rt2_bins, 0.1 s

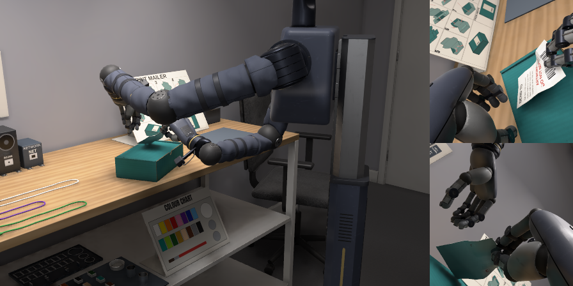R 513 -21 996, 77 -56 -30, 36 -1 93, 0, tips 18 47 122, 22 55 126, 5 53 125, -12 48 121, -28 50 109. L 616 21 1013, 0 0 -100, -6 100 0, 35, tips 15 -22 124, 21 -72 125, 4 -72 125, -13 -73 122, -27 -75 109. Base. Camera -120 1450 1418, 28 -92 -28, -96 -29 -1

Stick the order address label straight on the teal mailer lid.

0 128 128 128 128 128 128 255 128 128 128 128 128 128 128 128 128 128 128 128 128 128 128 128 128 128 128 128 128 161 128 128 128 128 128 128 128 128 128 128 128 128 128 128 128 128 128 128
